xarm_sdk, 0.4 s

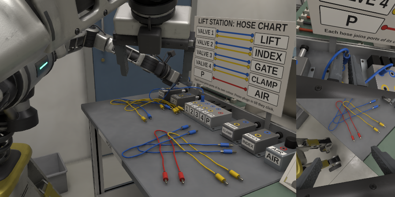R 358 -206 319, 10 51 -85, 96 -28 -5, 100. L 604 436 101, 85 22 -49, 24 -97 -1, 12. Base. Camera 287 -673 431, 12 94 -33, 99 -12 0
right.set_servo_cartesian([358.0, -205.7, 318.8, -176.4, -31.4, 71.9])
right.set_gripper_position(773)
left.set_servo_cartesian([604.2, 435.5, 101.5, -179.2, -60.7, 13.4])
left.set_gripper_position(92)
base.move(0.0, 0.0, 0.0)

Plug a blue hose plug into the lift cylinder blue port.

left.set_servo_cartesian([603.7, 435.6, 94.5, -179.5, -60.7, 13.8])
left.set_gripper_position(1)
